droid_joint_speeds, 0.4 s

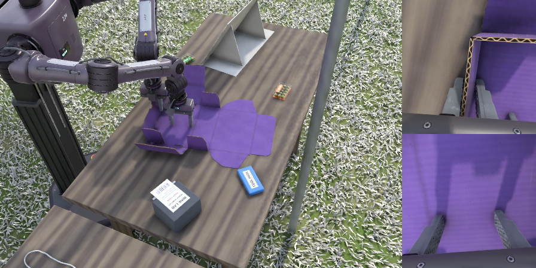R joints 89 4 -116 64 -66 9 64, 537 -22 15, 0 0 -100, -100 2 0, 69. L joints 94 16 -117 99 -64 -1 81, 422 43 28, 2 0 -100, 100 -1 2, 15. Torso joints 744. Base. Camera 891 -1108 1156, -17 66 -73, 98 19 -6

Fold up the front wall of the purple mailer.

[0.00, 0.01, 0.00, 0.01, 0.00, -0.01, 0.01, 0.37, -0.05, -0.02, -0.03, -0.04, 0.03, -0.05, -0.02, 0.93, -0.001, 0.000, 0.000, 0.000]
